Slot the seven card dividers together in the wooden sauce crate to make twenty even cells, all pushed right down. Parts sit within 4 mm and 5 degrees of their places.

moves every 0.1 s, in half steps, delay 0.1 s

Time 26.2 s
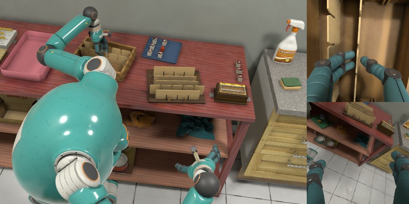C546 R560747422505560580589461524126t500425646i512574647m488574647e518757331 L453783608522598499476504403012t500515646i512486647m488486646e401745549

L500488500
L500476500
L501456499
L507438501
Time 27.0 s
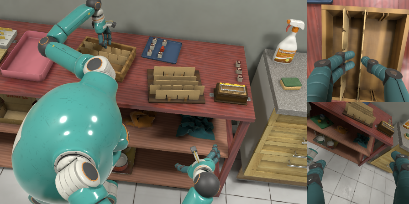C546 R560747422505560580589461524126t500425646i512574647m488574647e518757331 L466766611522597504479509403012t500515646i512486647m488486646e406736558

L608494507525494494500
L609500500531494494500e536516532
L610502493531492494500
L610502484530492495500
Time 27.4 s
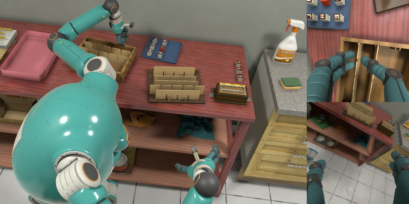C546 R560747422505560580589460524126t500425646i512574647m488574647e518757331 L490766612525593526485530406012t500515646i512486647m488486646e414738565

L609502474523492497500
L606500466514492497500
L603500458506492497500
L597500449499492499500e586482547
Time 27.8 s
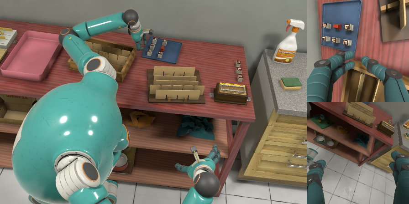C546 R560747422505560580589461524126t500425646i512574647m488574647e518757331 L510766606525589538490541409012t500515646i512486647m488486646e428735576

L591500438494492500500e593482543
L585500430490492502500
L575498423480492500500
L570498417470492502500
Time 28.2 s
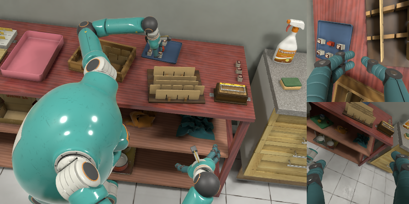C546 R560747422505560580589460524126t500425646i512574647m488574647e518757331 L530766592522591534495536407012t500515646i512486647m488486646e448730583

L562498413466492500500
L555500409465494499500
L548500407467494499500
L541502409473494499500
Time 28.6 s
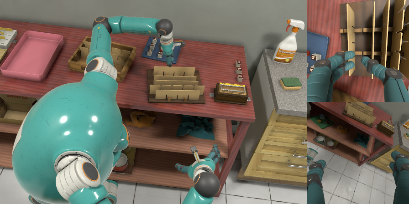C546 R560747422505560580589461524126t500425646i512574647m488574647e518757331 L543766572521597512501512401012t500515646i512486647m488486646e464725585

L531508416482494499500
L523512430490496499500
L515512453496498499500
L508514474
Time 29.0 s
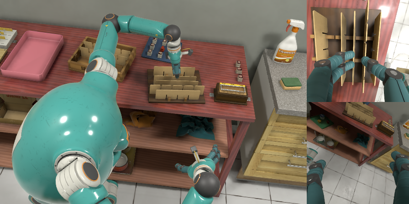C546 R560747422505560580589461524126t500425646i512574647m488574647e518757331 L550767555521598502504501400012t500515646i512486647m488486646e472721585

L501510490
hold
hold
hold
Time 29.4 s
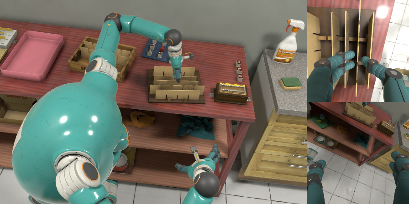C546 R560747422505560580589461524126t500425646i512574647m488574647e518757331 L550769553521598501505500400012t500515646i512486647m488486646e472720585

L503512500499500501500
L504526501
L504540501e497492500
L503548500
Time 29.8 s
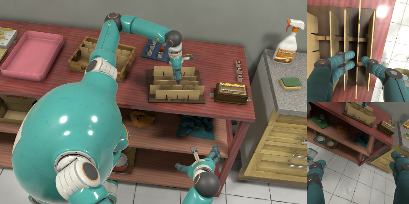C546 R560747422505560580589461524126t500425646i512574647m488574647e518757331 L551773553520598500505499400012t500515646i512486647m488486646e472720585

L500544500
L500530500t500495500i500504500m500504500
L500518500t500494500i500505500
L500508500t500494500i500505500m500505500
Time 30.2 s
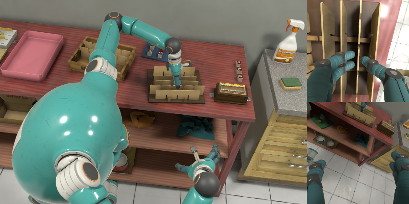C546 R560747422505560580589461524126t500425646i512574647m488574647e518757331 L551781553520598501505500400006t500512646i512488647m488489646e473719585

Lt500494500i500505500m500504500
Lt500495500i500505500m500505500
Lt500499500i500501500m500502500
Lt500495497i500504498m500503498
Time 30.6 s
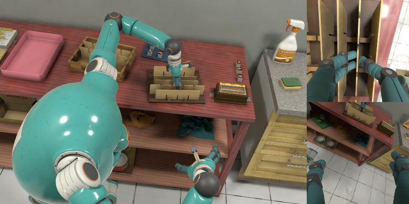C546 R560747422505560580589460524126t500425646i512574647m488574647e518757331 L551781553520598501505500400000t500509647i512491647m488491647e472719585

Lt500491495i500506497m500505497
L500490500t500488494i500509496m500508496
L500476500
L500454500
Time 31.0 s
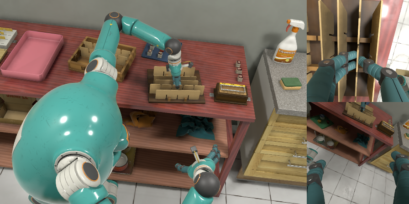C546 R560747422505560580589461524126t500425646i512574647m488574647e518757331 L551780553521598501505500400000t500507645i512492647m488492646e472720585

L500434500
L496422507
L488422519500502500500
L471442544504504499500
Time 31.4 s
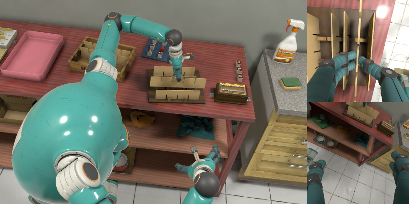C546 R560747422505560580589461524126t500425646i512574647m488574647e518757331 L550763555521598500504499400000t500507645i512492647m488492646e472721585

L451466570508506500500e451532502
L437484581513508498500e428538500
L429496582516508498500e422538494
L425502577518508498500e412518487
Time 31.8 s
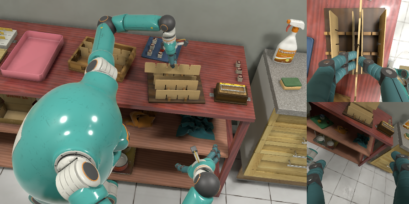C546 R560747422505560580589461524126t500425646i512574647m488574647e518757331 L539759569523597506500506400000t500507645i512492647m488492646e457729585

L420500573518508498500e398494479
L413500569518510498500e396504472
L409500562514510497500e403526465
L405500555507508498500
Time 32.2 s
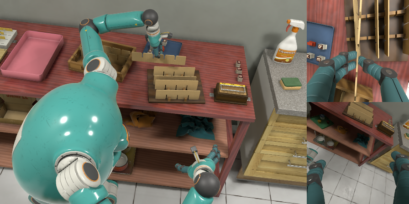C546 R560747422505560580589460524126t500425646i512574647m488574647e518757331 L521759585525595517493519402000t500507645i512492647m488492646e435732579

L402502549503508500500
L399502541501510499500e410518443
L393500533500510497500e410500435
L391498526494510500500e420502436
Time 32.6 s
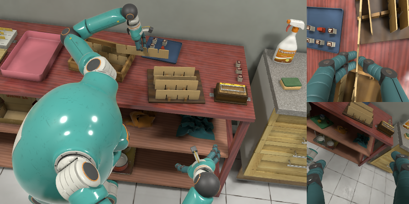C546 R560747422505560580589461524126t500425646i512574647m488574647e518757331 L496759596528594517486522403000t500507645i512492647m488492646e416736567

L391498520489510500500e437510441
L391500511487508502500e450512446
L390502504486508503500
L392502496486508503500
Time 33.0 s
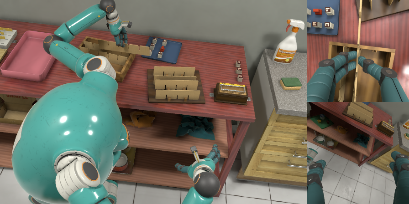C546 R560747422505560580589461524126t500425646i512574647m488574647e518757331 L472759599528596507480513403000t500507645i512492647m488492646e404738555

L397504492487508502500
L411510489492506500500
L429518487496506501500e472502454
L456520491499504501500e480492466
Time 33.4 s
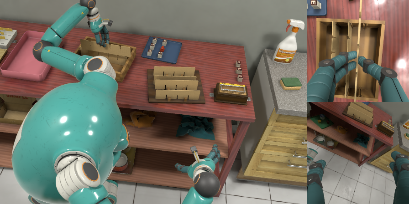C546 R560747422505560580589460524126t500425646i512574647m488574647e518757331 L453760596529596499475506403000t500507645i512492647m488492646e396739544

L479518496e487490479
L493512499e493498487
Le497500494
hold
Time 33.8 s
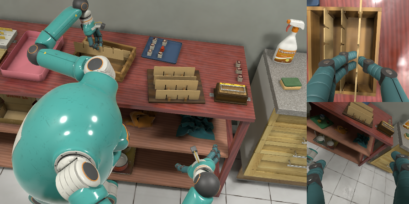C546 R560747422505560580589461524126t500425646i512574647m488574647e518757331 L449764595528596499474506404000t500507645i512492647m488492646e394738541

hold
L501508501499498499500
L501516501497496497500
L501522501
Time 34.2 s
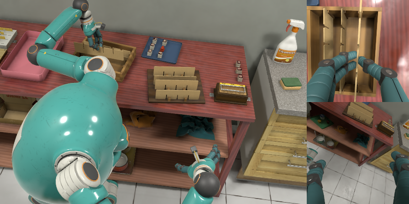C546 R560747422505560580589461524126t500425646i512574647m488574647e518757331 L449765595529596498475506403000t500507645i512492647m488492646e394739540

L500526500499498499500
L496526501
L492526503
L493524502500500503500
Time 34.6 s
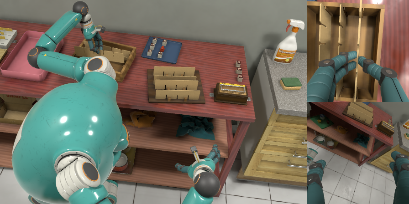C546 R560747422505560580589461524126t500425646i512574647m488574647e518757331 L448771596530595497476505403000t500507645i512492647m488492646e394742539

L500524500
L503524500503500506500
L504524499503500508500
L504514499
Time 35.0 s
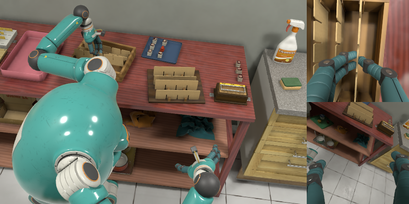C546 R560747422505560580589461524126t500425646i512574647m488574647e518757331 L449776596526597499476505403000t500507645i512492647m488492646e395744539

hold
hold
Lt500490496i500509496
L500502500501500501500
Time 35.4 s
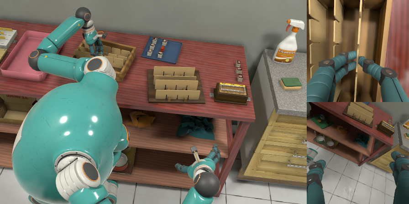C546 R560747422505560580589461524126t500425646i512574647m488574647e518757331 L449777596525597499476505403000t500507646i512492647m488492646e395744539

L503510500501500504500
L506520497502500507500
L504528499
L503530500t500492497i500507497m500506498
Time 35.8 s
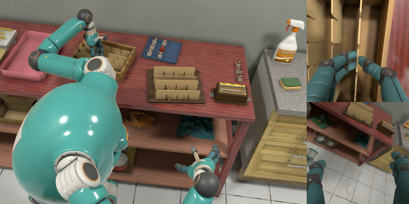C546 R560747422505560580589461524126t500425646i512574647m488574647e518757331 L450781595521598500476505403000t500507646i512492646m488492646e395745539

Lt500497499i500502499m500502499
Lt500501500i500499500m500499500
Lt500502500i500498500m500498500
Lt500504500i500497500m500497500
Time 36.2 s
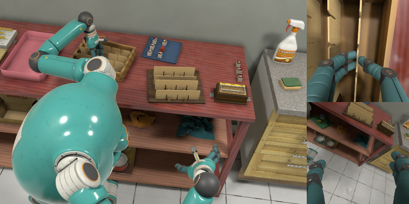C546 R560747422505560580589461524126t500425646i512574647m488574647e518757331 L450783595522598500476505403001t500509646i512490647m488490646e395746538

Lt500504500i500496500m500496500
Lt500506500i500496500m500495500
Lm500498500
Lm500499500
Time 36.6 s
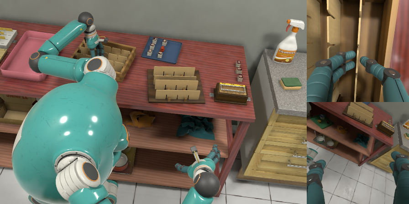C546 R560747422505560580589461524126t500425646i512574647m488574647e518757331 L450783595522598500476505403011t500515646i512486647m488486646e395747538

L500492500
L500482500
L500464500e500486508
L501446501
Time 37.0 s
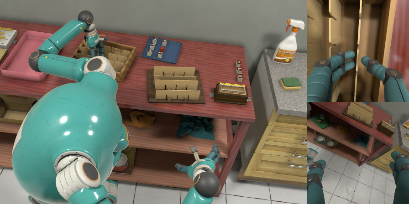C546 R560747422505560580589460524126t500425646i512574647m488574647e518757331 L450779595522598500476505403013t500516646i512486647m488486646e395745539

L520438508501498501500
L543440519503496500500
L567458526510494498500
L584478529518494496500
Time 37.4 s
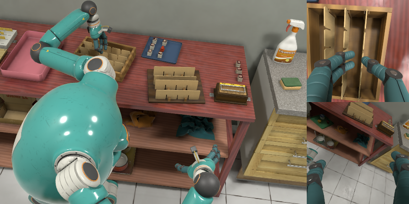C546 R560747422505560580589461524126t500425646i512574647m488574647e518757331 L461766600522597506479511403013t500516646i512486647m488486646e398737547

L594490527525494494500
L598498523531492494500e533516541
L603502517531492494500e540520545
L603502511527492495500
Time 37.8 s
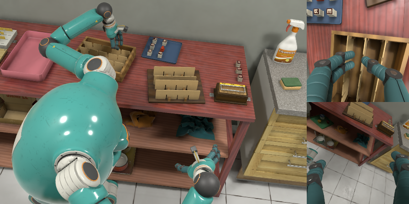C546 R560747422505560580589460524126t500425646i512574647m488574647e518757331 L480765605525594525485530406013t500516646i512486647m488486646e406739557

L603500506517492497500
L605500501507492498500
L603500494501490499500
L603500489497490500500
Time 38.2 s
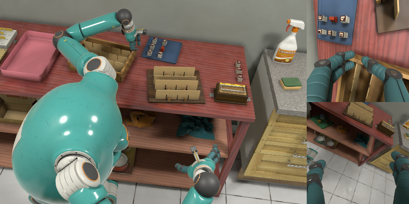C546 R560747422505560580589461524126t500425646i512574647m488574647e518757331 L503765605524591534491537407013t500516646i512486647m488486646e420736571

L602500482489492500500
L600498475480492500500e597484550
L596498470473492499500
L593498468467492499500
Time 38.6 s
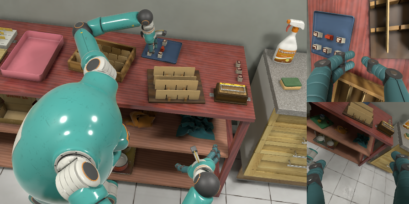C546 R560747422505560580589460524126t500425646i512574647m488574647e518757331 L527765599521596520498521402013t500516646i512486647m488486646e442731581

L589500463469492500500
L586500458472494500500
L573506459479494499500
L559510465486494497500
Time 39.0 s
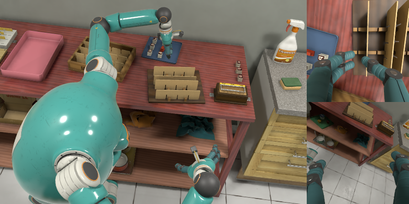C546 R560747422505560580589461524126t500425646i512574647m488574647e518757331 L543766591520598503502503400013t500516646i512486647m488486646e459726585

L539512474
L521514484
L508510494500500500500
hold
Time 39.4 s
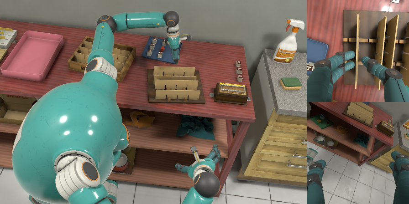C546 R560747422505560580589461524126t500425646i512574647m488574647e518757331 L549769587521598501504500400013t500516646i512486647m488486646e464725585

hold
L496512501499500499500
L494526500
L494542503500498500500
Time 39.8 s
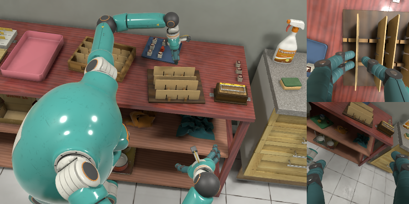C546 R560747422505560580589461524126t500425646i512574647m488574647e518757331 L548771587521598500504500400013t500516646i512486647m488486646e463726585

L496550501
L497546500
L499534501t500495499i500504500m500503500
L500518500t500494499i500505500m500504500
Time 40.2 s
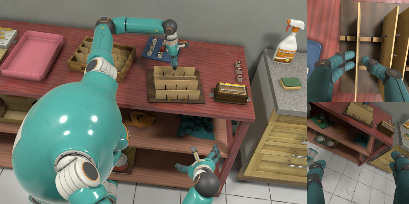C546 R560747422505560580589461524126t500425646i512574647m488574647e518757331 L548781587521598501505500400009t500513646i512487647m488487646e462728585

L500506500t500494500i500505500
L500502500t500495500i500505500m500504500
Lt500496500i500505500m500504500
Lt500500499i500501500m500504500
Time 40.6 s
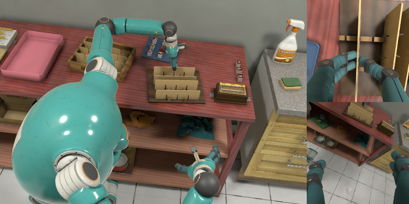C546 R560747422505560580589461524126t500425646i512574647m488574647e518757331 L548782587521598501505500400000t500509646i512491647m488491647e461728585

Lm500505500
L500500500t500490496i500508497m500506498
L500490500t500480491i500515493m500511494
L500476500t500474486i500520490m500516491
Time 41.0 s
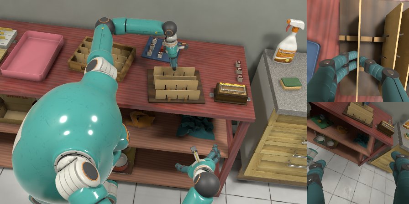C546 R560747422505560580589461524126t500425646i512574647m488574647e518757331 L548780587521598501505500400000t500507645i512493647m488493646e462728585

L500456500m500517491
L499436499m500518490
L493424502500498500500
L480422503500494500500i500520490
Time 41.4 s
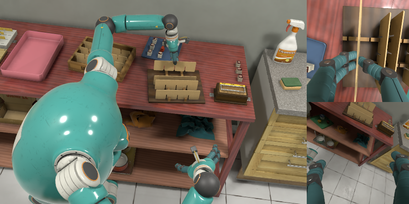C546 R560747422505560580589461524126t500425646i512574647m488574647e518757331 L547768587521598501505500400000t500507645i512493647m488493646e462726585

L451440511504484501500e469502498
L420466517509474503500e438510492
L401486521511470503500e421506487
L396496521516468504500e415500481
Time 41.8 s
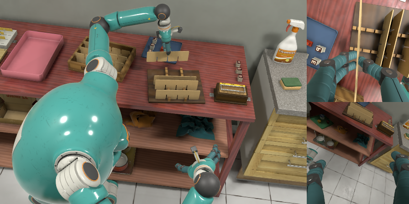C546 R560747422505560580589460524126t500425646i512574647m488574647e518758331 L529759591519597512525507403000t500507645i512493647m488493646e451727584

L396498521517466505500e416500477
L396504521516466507500e423504473
L397500523513466507500
L397500523509466506500
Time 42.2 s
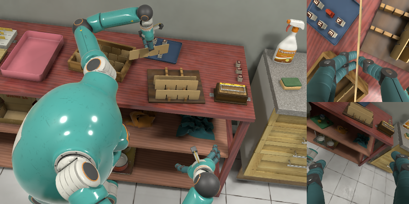C546 R560747422505560580589461524126t500425646i512574647m488574647e518757331 L505759597510596526548519414000t500507645i512493647m488493646e432728578

L394502523504466504500e420486456
L394502523503466503500e419480449
L394500526500466503500
L396500527499466501500
